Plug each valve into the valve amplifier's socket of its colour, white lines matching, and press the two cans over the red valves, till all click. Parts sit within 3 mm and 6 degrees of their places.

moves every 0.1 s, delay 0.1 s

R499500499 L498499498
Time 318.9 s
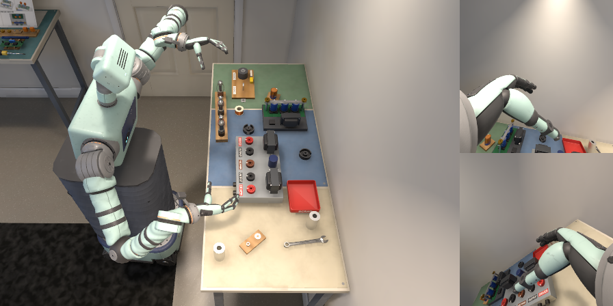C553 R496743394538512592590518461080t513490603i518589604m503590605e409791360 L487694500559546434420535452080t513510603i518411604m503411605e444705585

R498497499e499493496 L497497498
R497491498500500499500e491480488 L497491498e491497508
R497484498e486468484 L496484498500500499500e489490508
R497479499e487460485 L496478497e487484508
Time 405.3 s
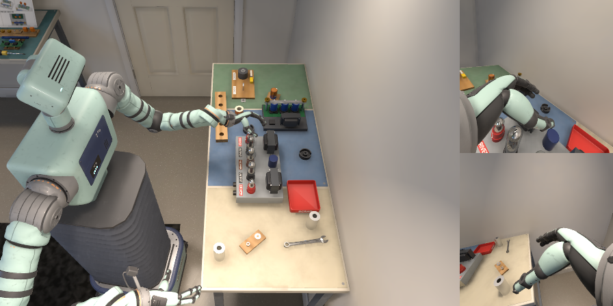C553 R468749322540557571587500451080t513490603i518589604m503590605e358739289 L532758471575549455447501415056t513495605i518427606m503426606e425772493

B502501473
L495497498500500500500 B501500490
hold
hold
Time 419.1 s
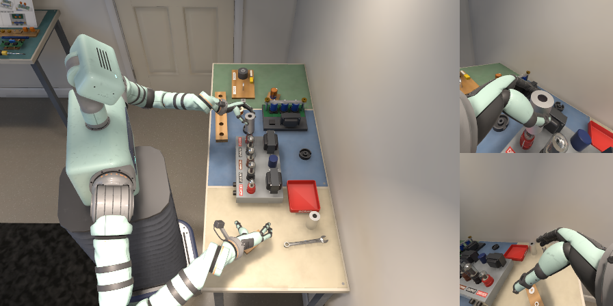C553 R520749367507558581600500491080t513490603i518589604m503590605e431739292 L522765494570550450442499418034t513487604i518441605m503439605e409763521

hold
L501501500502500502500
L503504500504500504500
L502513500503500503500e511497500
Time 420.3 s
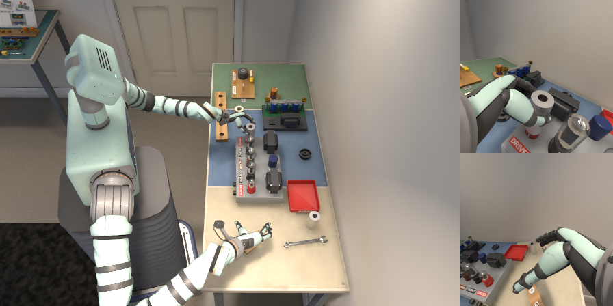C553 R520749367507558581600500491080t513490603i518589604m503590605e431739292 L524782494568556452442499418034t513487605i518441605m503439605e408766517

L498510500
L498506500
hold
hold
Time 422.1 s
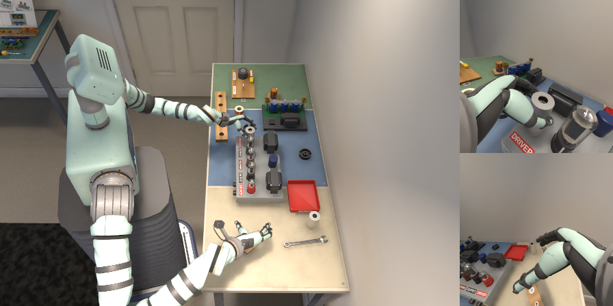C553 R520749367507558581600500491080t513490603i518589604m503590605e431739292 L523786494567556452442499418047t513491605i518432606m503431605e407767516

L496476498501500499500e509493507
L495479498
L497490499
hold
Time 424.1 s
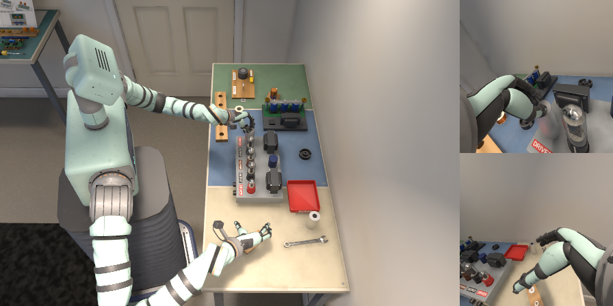C553 R519749367507557582600500491080t513490603i518589604m503590605e431739292 L523779492548586486443519420011t514470603i518446605m504446604e422763514

L500515500t497509502
Lt498507502i500501500m499497502
Lt499498500i500506499m499500501
Lt499490497i499510497m499502500
L500512501t500488496i499511496m499504500
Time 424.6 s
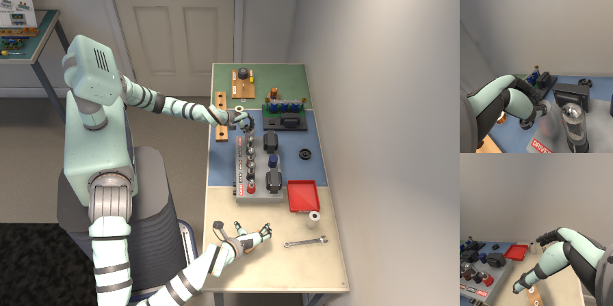C553 R519749366507557582600500491080t513490603i518589604m503590605e431739292 L523779492549586486443520420010t515469602i518448605m504445603e422763514

L500503502t499497499i500501499m499500501
L499494501497500501500t499516503i501486502m499491503e507496501
L498492501492501497500t499526504i501479502m499485503e501495506
L496494502488502492500t499524503i500481502e493496510
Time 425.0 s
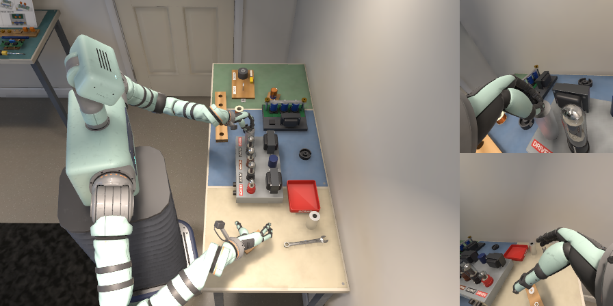C553 R520749367507558581600500491080t513490603i518589604m503590605e431739292 L523779492548587486443518420005t514466602i517450604m504445603e422763514

L495497503486502490500e489498510
L496498502486502490500m500497500e489499508
L498499503486501490500e490499506
L498500503486501490500
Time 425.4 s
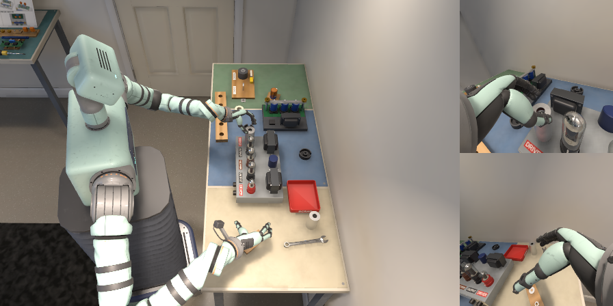C553 R520749367507557582600500491080t513490603i518589604m503590605e431739292 L523777493558575468442510419044t513489605i517432606m503432605e416763518

L498502502486501490500t500501500
L497504502487500491500
L497513502492500495500
L498521501497500498500
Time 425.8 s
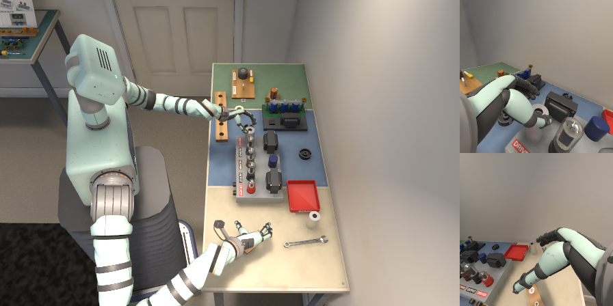C553 R520749367507558581600500491080t513490603i518589604m503590605e431739292 L523777493567558454442502418046t513490605i517432606m503431605e409765519

L498521501
L498516501
L499508500
hold
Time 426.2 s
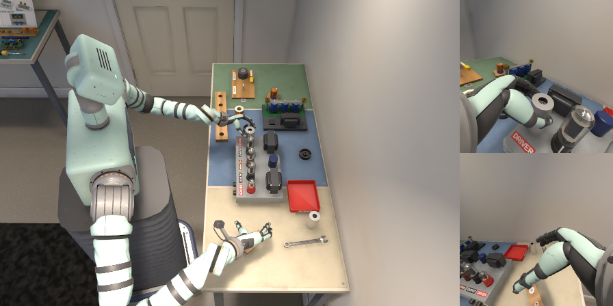C553 R520749367507558581600500491080t513490603i518589604m503590605e431739292 L522785494568556452442500418046t513490605i517432606m503431605e406767516

hold
hold
Lt500495500i500505500m500505500
hold
Lt500495500i500505500m500505500
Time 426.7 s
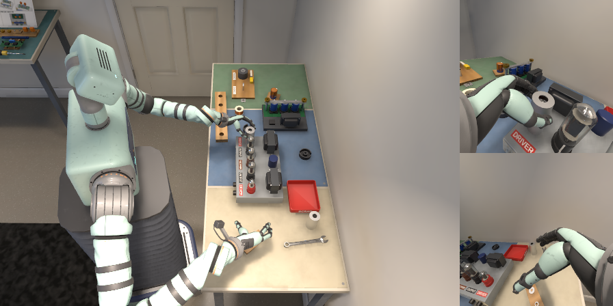C553 R520749367507558581600500491080t513490603i518589604m503590605e431739292 L523786494568556452442500418042t513488605i517434606m503434605e406767516

Lt500501500i500506500m500505500
Lt500501500i500506500m500505501
Lt500499499i500502499m501500500
Lt501488498i500506498m500501499
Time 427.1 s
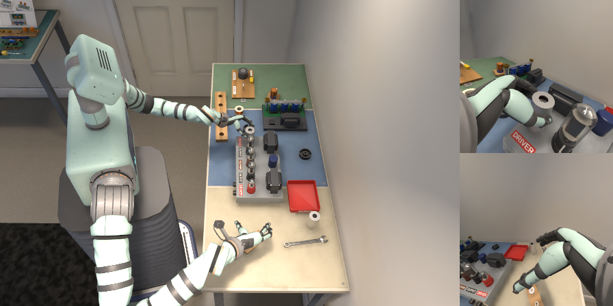C553 R520749367507558581600500491080t513490603i518589604m503590605e431739292 L523786494568556452443501418038t513489605i517438606m503438606e406767516

Lt502478496i500511497m500504498
Lt502474494i500516496m500507498
Lm500508498
L498498501t502475494i499517496m500509498
L498496501e508495504
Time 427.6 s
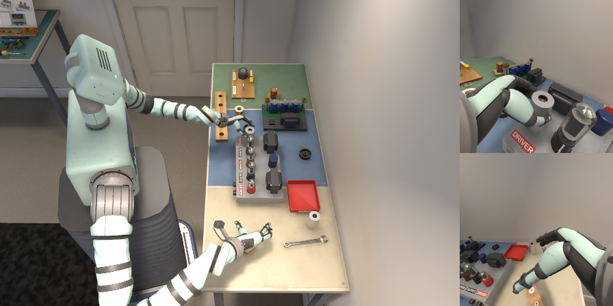C553 R520749367507557582600500491080t513490603i518589604m503590605e431739292 L523786494568556452442500418034t513485604i518439605m503438605e406767516

L498496500
L498496500
hold
hold
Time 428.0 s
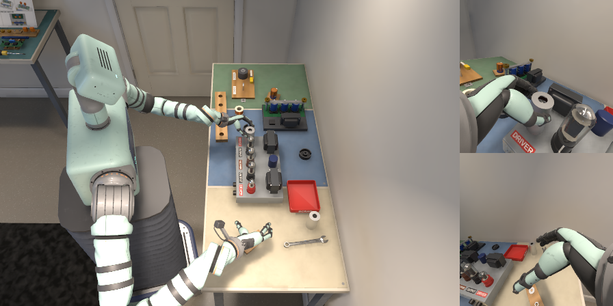C553 R520749367507558581600500491080t513490603i518589604m503590605e430739292 L523786494568556453443500418034t512486605i517439605m503439605e406767517

Rt500502501i500498501m500497500 Lt502480496i500513497m501506498
Rt500508501i500492501m500492500 Lt501493499i500504499m500502499
Rt500511501i500489501m500488500 Lt500501500i500499500m500499500
Rt500512500i500488500m500488500 Li500499500m500499500
Rt500507501i500497500m500498500 Lt501501500i500498500m500498500
Rt501527498i500484500m500492499 Lt501502500i500498500m500498500
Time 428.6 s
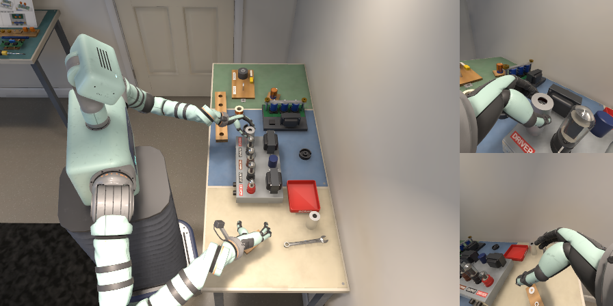C553 R520749367507558581600500491065t513500605i518578606m503578605e430739292 L523785494568556452443501418038t511488605i517437606m503437605e406766517

Rt500503500i500499500m500499500 Lt501505500i500494500m500495500
Rt501522496i500485499m500491499 Lt501509500i500489500m500490500
Rt499490500i500505500m500500501 Lt501506500i500491500
Lm501495500
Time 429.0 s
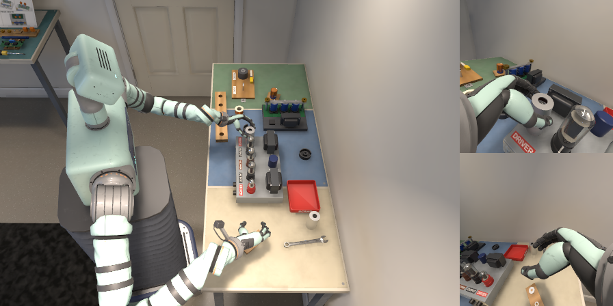C553 R520749367507558581600500491045t513514605i518570606m503574605e431739292 L522785494568556452442501418045t512491605i517433606m503434605e406766517

Ri500508500 Lm501498500
Rm500501500
R499500500 L498499500
R505504503500503500500 L496493502t500499500
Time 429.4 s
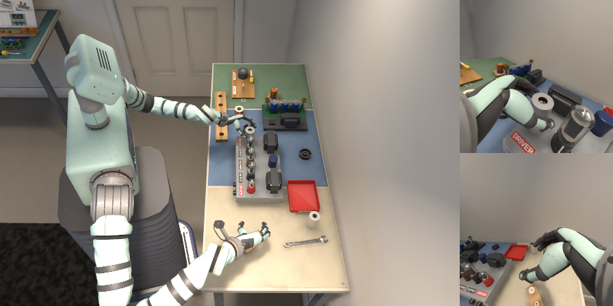C553 R520749367507558581600500491054t512507605i518573606m503574606e431739292 L522785494568556452442500418056t513496605i517426606m503427605e406766517

R512509507501507500500 L493485504
R522515511501511499500 L491478505500501500500i501500500
R530520515501514499500 L490471506500502500500
R533523517501516499500 L490461507500505500500e506477527
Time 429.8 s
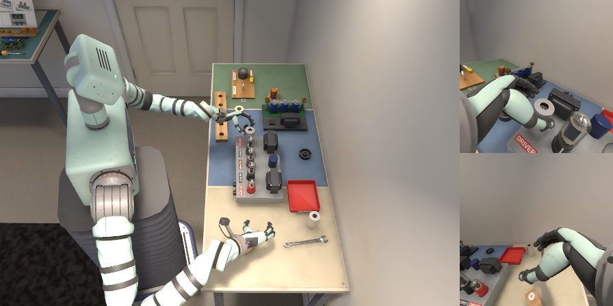C553 R525752369513557581599500484055t512506605i518574606m503574606e435746297 L521780495568556452442500418056t513495605i517426606m504426605e405765520

R535524518501518499500 L490453507500509500500
R535524519502518499500 L489450507500511500500
R535524519502518499500 L488448507500511500500
R535524519501518499500 L488448507500511500500
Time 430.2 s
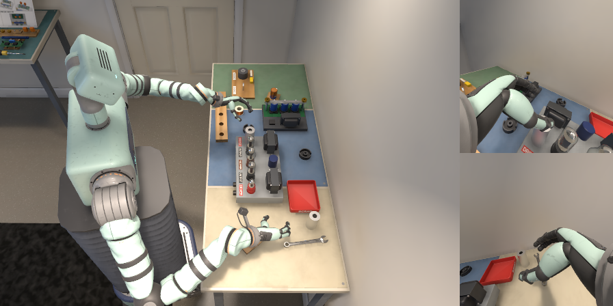C553 R541762376533555577592500460055t512506605i518574606m503574606e443764317 L517762498563556446435501424056t513495605i518426606m504426605e405752533

R535524519501518499500 L488447507500511500500
R535524519501518499500 L487448508500511500500
R535525519501518499500e525503559 L484449509500512500500
R534524519500517499500e530494545 L478454513500513500500
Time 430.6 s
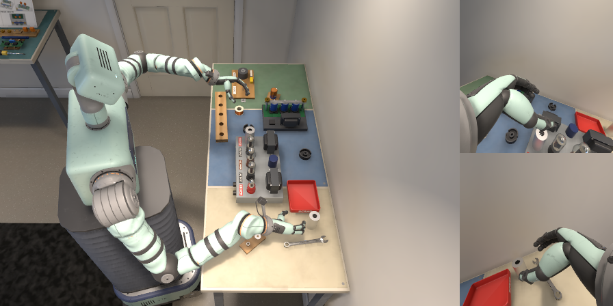C553 R560774385555552565576501435055t512506605i518574606m503574606e450774344 L511737501552557436422501437056t513495605i518426606m504426605e403731546

R531522517500516499500e534487533 L471462517500513500500
R523517512500513499500e531486523 L464484520500513500500
R515510507500508499500e524487515 L460506522500512500500e465491499
R507504502500504499500e516491509 L464525521499512500500e473523495
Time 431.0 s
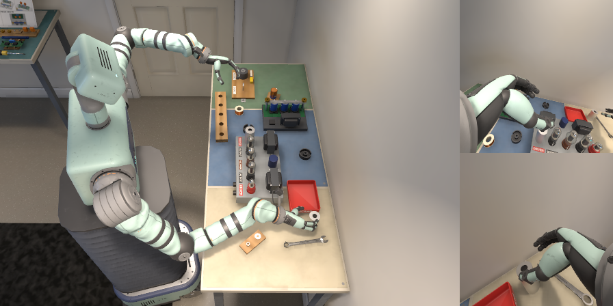C553 R574784393569551552560500420055t512506605i518574606m503574606e461771358 L499723507538557427411500454056t513495605i518426606m504426605e389709551

R501501500e510494505 L469538519499512500500e483544492
L474544516500511500500e490549490
L478544512500510500500
L484535508500508500500
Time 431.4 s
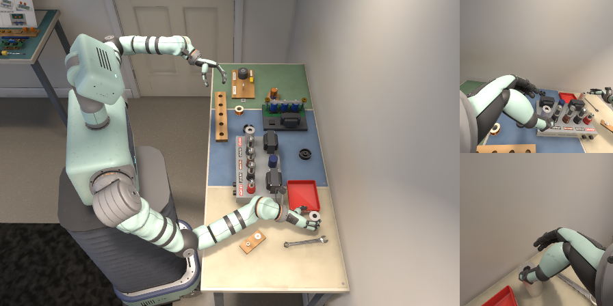C553 R576785394571550549557499418055t512506605i518574606m503574606e463769359 L485737515525557422405500470056t513495605i518426606m504426605e377722547

L489523504501505500500
L493512501501503501500
L496504500500501501500
hold
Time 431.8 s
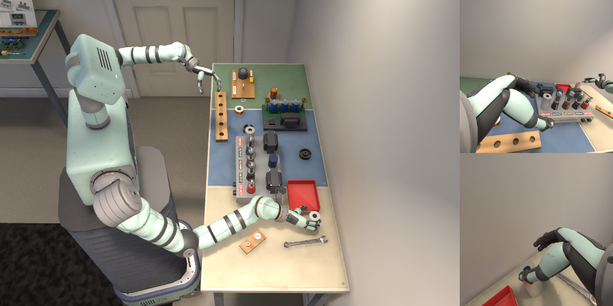C553 R576785394571550549557499418055t512506605i518574606m503574606e463770359 L480748518518557420402500479056t513495605i518426606m504426605e374731544

hold
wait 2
R498498499
R497498500
hold
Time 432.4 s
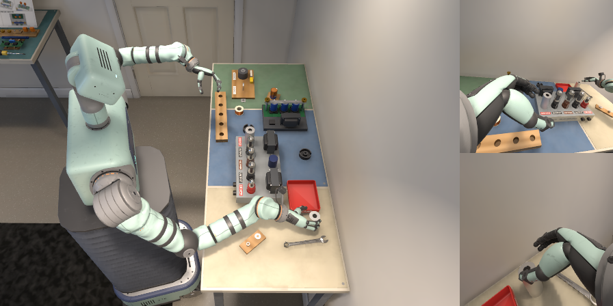C553 R576785394571550549557500418055t512506605i518574606m503574606e463770359 L480748518518557420402500479056t513495605i518426606m504426605e374731544

R498499499
hold
hold
R501505500
R504512502501500500500
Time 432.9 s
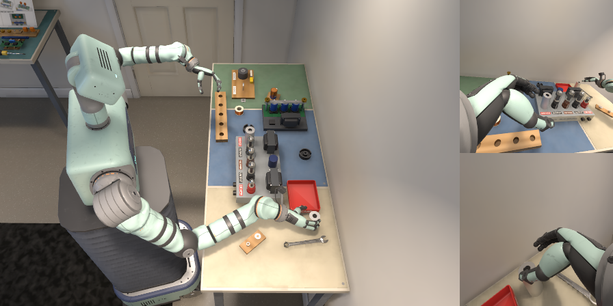C553 R576785394571550549557500418055t512506605i518574606m503574606e463770359 L480748518518557420402500479056t513495605i518426606m504426605e374731544

R506518504
R506522505
R506521504
R505519503
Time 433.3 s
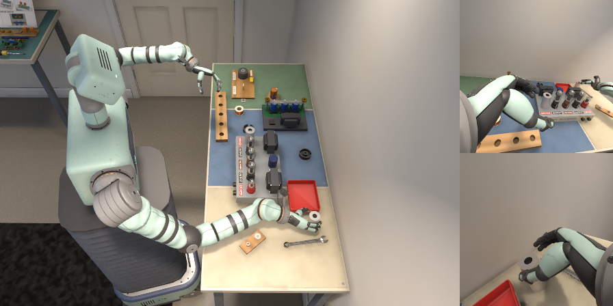C553 R579794396571550550557500418055t512506605i518574606m503574606e465768362 L480748518518557420402500479056t513495605i518426606m504426605e374731544

R503514503 L498499498
R501509501
R499504500
R498500499
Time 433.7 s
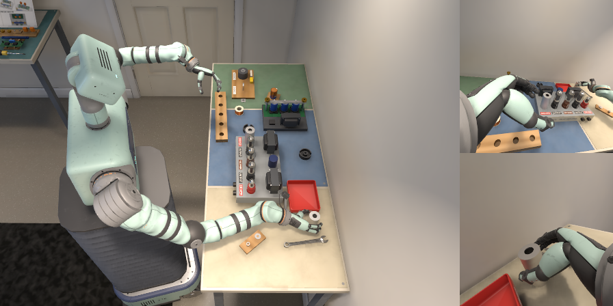C553 R581800398571550550557500418055t512506605i518574606m503574606e468766365 L480748518518557420402500479056t513495605i518426606m504426605e374731544

hold
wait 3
Rt501504500i500496500m500495500
hold
Rt500504500m500495500
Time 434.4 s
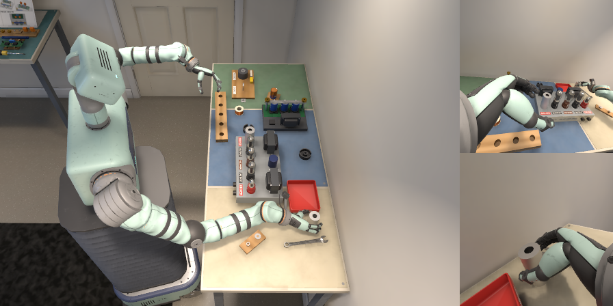C553 R581800398571550550557500418054t512506605i518573606m503573606e468766366 L480748518518557420402500479056t513495605i518426606m504426605e374731544

Rt500504500i500496500m500495500
Rt500504500i500496500m500495500
Ri500496500m500494500
Rt500504500i500495500m500494500
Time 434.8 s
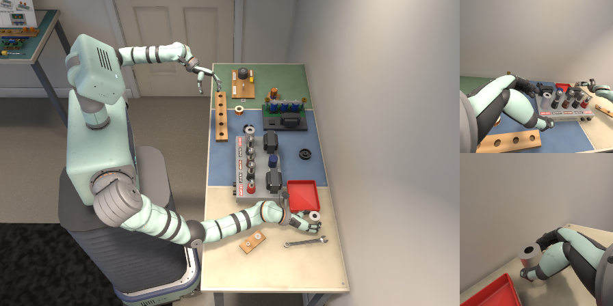C553 R581800398571550550557500418045t513510605i518569606m504567606e468766366 L480748518518557420402500479056t513495605i518426606m504426605e374731544

Rt500504500i500495500m500494500
Rt500499500i500494500m500500499
Ri500494499
Rt500502499i500498499m500498499
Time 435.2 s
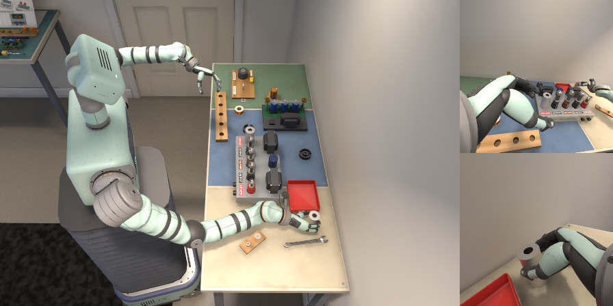C553 R581800398571550550557500418038t513512605i518562606m503563606e468766366 L480748518518557420402500479056t513495605i518426606m504426605e374731544

Rt500509499i500496499m500495499
Rt501516498i500494499m500494499
Rt501518497i500491498m500494499
R498494499t501516497
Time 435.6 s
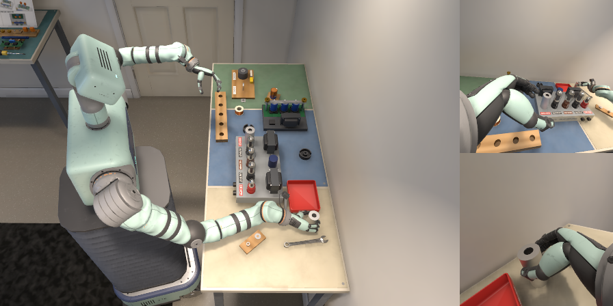C553 R581800398571550550557500418036t513513604i518561605m503561605e468766366 L480748518518557420402500479056t513495605i518426606m504426605e374731544

R498487499i499490498m500493498
R497480499e506495498
R496474499
R492470503
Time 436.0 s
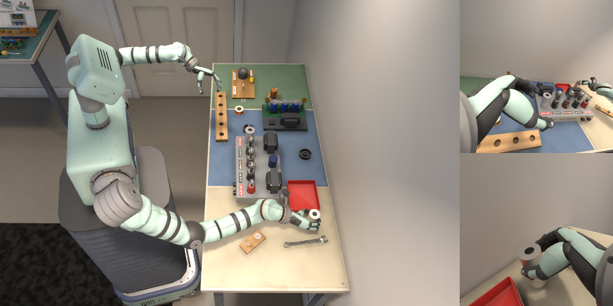C553 R581796398571550550557500418035t513514604i518561605m503561605e468766364 L480748518518557420402500479056t513495605i518426606m504426605e374731544

R484467508500499500500e497502500
R476465512500497500500e496503492
R471464514501497500500e498501487
R468464515500497500500e500500488
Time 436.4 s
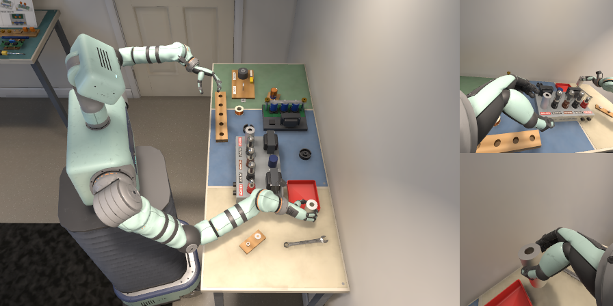C553 R575782401570550551559500419035t513513604i517561605m503561605e464769362 L480748518518557420402500479056t513495605i518426606m504426605e374731544

R467465517500497500500e500500494
R466468518500496500500e498501501
R463471520500496499500e498501502
R460477521500496499500e495503505
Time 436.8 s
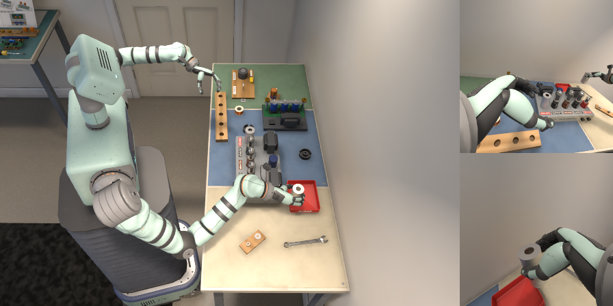C553 R561766409567550554562501422035t513513604i517561605m503561605e461771358 L480748518518557420402500479056t513495605i518426606m504426605e374731544

R458484522501497500500e489505511
R457491523501497500500e485507514
R456497524500496500500e482507514
R456504523500496500500e480507512
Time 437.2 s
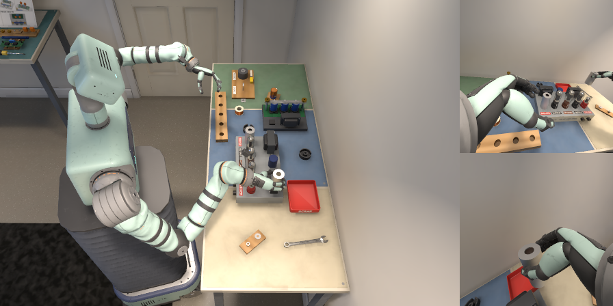C553 R542759419565549558566501425035t513513604i517561605m503561605e454774361 L480748518518557420402500479056t513495605i518426606m504426605e374731544

R458508522500497500500e480506509
R467511518500498500500
R480515510500498500500
R491513504
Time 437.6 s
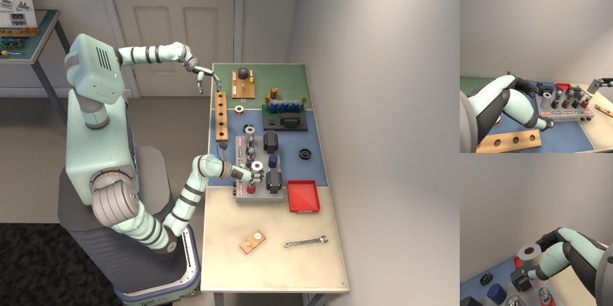C553 R526761427562550560569500428035t513513604i517561605m503561605e443777365 L480748518518557420402500479056t513495605i518426606m504426605e374731544

R497506500
hold
hold
R499500499
